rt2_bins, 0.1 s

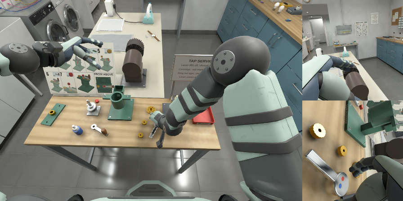R 440 -36 39, 24 -21 -95, 70 71 1, 58, tips 13 4 104, 20 75 105, 5 75 105, -8 33 55. L 527 183 373, 24 -73 -64, -97 -10 -24, 81, tips 13 11 103, 20 -89 104, 5 -89 105, -8 -34 55. Base. Head 0 53. Camera 129 2 644, 60 0 -80, 0 -100 0

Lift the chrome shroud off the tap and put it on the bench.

0 129 128 141 128 128 133 70 128 128 128 128 128 128 128 128 128 128 127 129 128 128 128 128 128 128 0 128 128 128 128 128 128 128 128 128 128 128 128 128 128 128 128 128
